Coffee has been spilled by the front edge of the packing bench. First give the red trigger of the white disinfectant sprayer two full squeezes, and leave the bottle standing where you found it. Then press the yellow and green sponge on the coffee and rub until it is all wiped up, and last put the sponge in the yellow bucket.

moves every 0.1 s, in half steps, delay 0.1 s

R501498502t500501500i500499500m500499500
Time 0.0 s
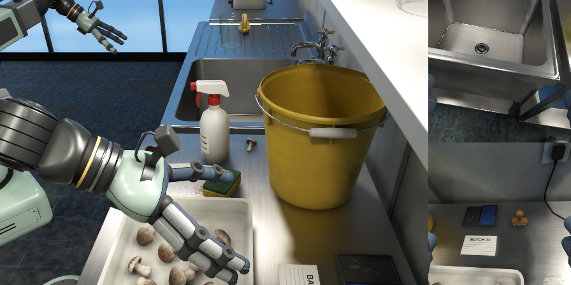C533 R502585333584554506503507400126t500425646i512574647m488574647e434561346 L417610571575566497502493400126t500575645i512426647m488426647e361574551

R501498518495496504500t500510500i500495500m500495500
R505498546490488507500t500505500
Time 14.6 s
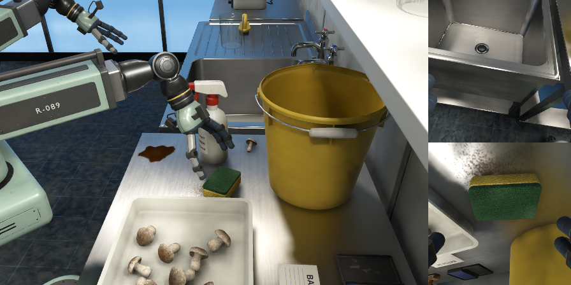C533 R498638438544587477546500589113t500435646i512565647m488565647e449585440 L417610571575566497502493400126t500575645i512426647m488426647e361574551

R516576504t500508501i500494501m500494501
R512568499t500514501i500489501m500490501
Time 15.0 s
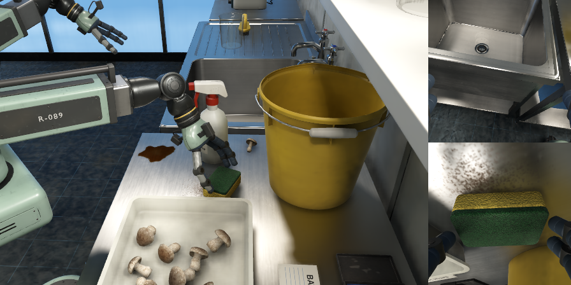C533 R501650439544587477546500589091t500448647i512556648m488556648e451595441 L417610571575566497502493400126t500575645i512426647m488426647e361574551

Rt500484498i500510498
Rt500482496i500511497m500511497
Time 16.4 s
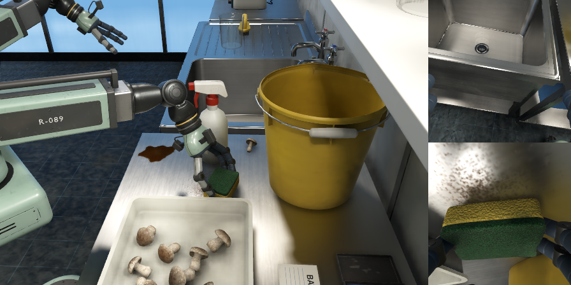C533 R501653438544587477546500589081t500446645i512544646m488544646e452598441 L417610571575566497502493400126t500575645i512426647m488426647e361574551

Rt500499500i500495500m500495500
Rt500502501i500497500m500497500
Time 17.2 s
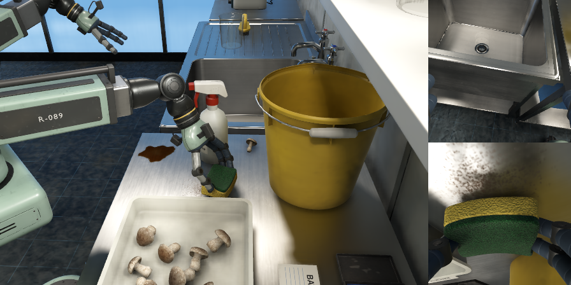C533 R498648439542587475549501587073t500450646i512541647m488540647e450594442 L417610571575566497502493400126t500575645i512426647m488426647e361574551

R401486532491538511500i500495500
R395494546492538508500t500506500m500496500
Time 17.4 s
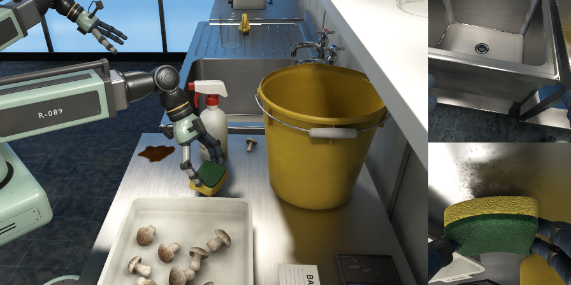C533 R492647440538588470555504583072t500451646i512540647m488539647e448593444 L417610571575566497502493400126t500575645i512426647m488426647e361574551

R398498560495536504500i500495500
R402498571498532501500
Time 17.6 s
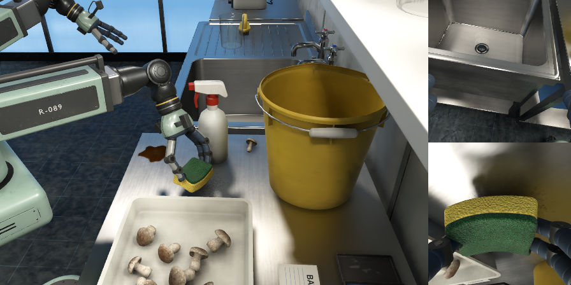C533 R482646444532588464564507576070t500452646i512540647m488538647e444592450 L417610571575566497502493400126t500575645i512426647m488426647e361574551

R406498578501528498500i500495499m500496499
R408498578503524495500t500505500
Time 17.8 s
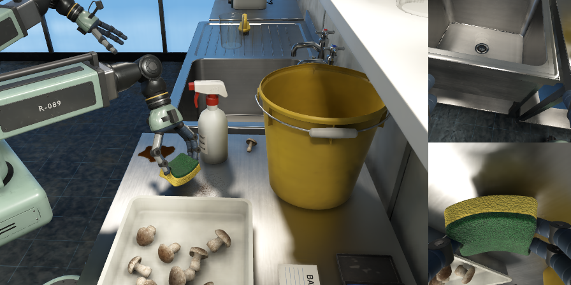C533 R474646450529587461571507570069t500452646i512539647m488538647e439592456 L417610571575566497502493400126t500575645i512426647m488426647e361574551

R408496578504524493500
R407498574504524493500i500495500m500497500
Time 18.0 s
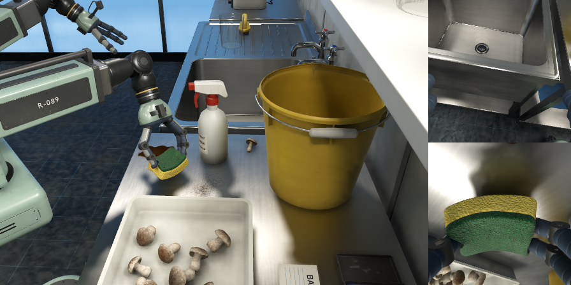C533 R464646458528587459577505563068t500452646i512538646m488537646e430592464 L417610571575566497502493400126t500575645i512426647m488426647e361574551

R407500570503522495500t500505500m500497500
R416506563503520495500
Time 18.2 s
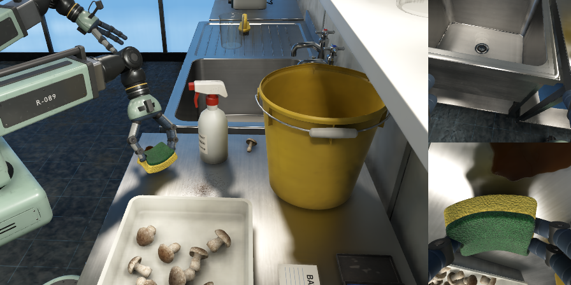C533 R458646463528587459581503559068t500452646i512538647m488537646e428592467 L417610571575566497502493400126t500575645i512426647m488426647e361574551

R428510553501518498500
R448512537501514498500t500506500m500497500
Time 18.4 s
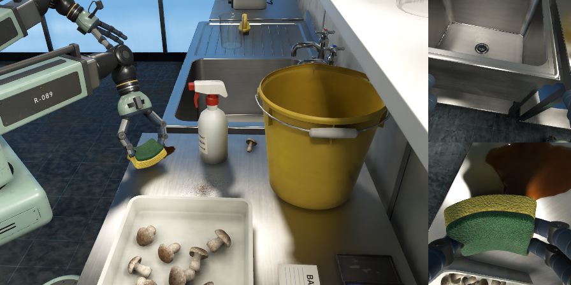C533 R451647469527586457584501555067t500452646i512538647m488537647e422593472 L417610571575566497502493400126t500575645i512426647m488426647e361574551

R471508521
hold
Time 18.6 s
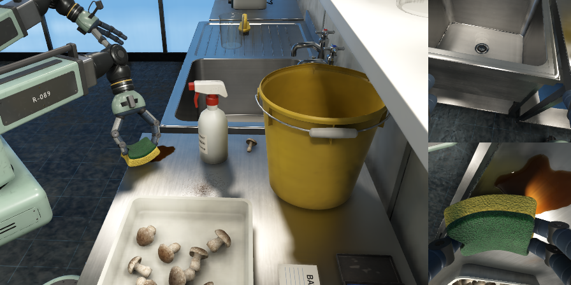C533 R446648472526586456586500551067t500453646i512538647m488536647e419594476 L417610571575566497502493400126t500575645i512426647m488426647e361574551

hold
Rm500497500
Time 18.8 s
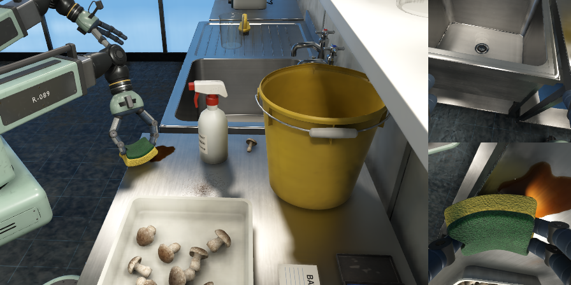C533 R446648472525586456586500551066t500454646i512538647m488536647e418594477 L417610571575566497502493400126t500575645i512426647m488426647e361574551

hold
hold
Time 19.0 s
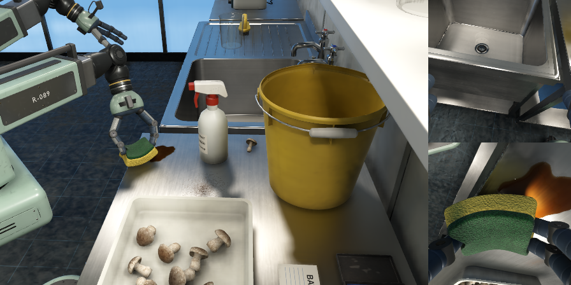C533 R446648472525586457586500550066t500454646i512538647m488536647e418594477 L417610571575566497502493400126t500575645i512426647m488426647e361574551

hold
R500512500
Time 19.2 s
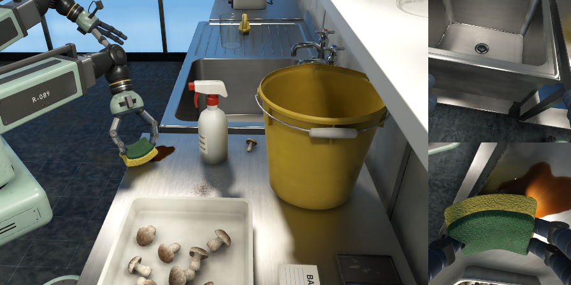C533 R446648472525587457586500551066t500454646i512538647m488536647e418594477 L417610571575566497502493400126t500575645i512426647m488426647e361574551

R500526500
R500536500
